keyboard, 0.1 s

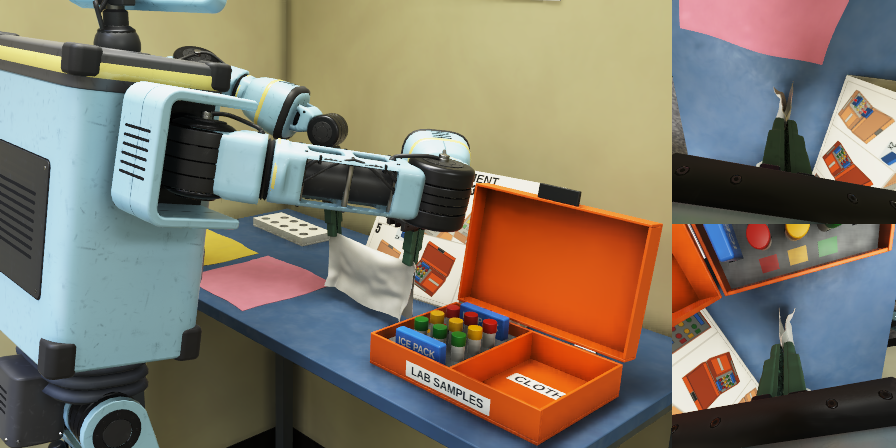R 151 487 1435, -9 99 11, -76 0 -65, 2. L 6 486 1603, 8 99 -10, 75 0 66, 2. Base. Camera 636, 1 28 96, 100 -2 0

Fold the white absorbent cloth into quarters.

R> f5 i1 l1 x1 L> d1 f5 w1 i1 x2
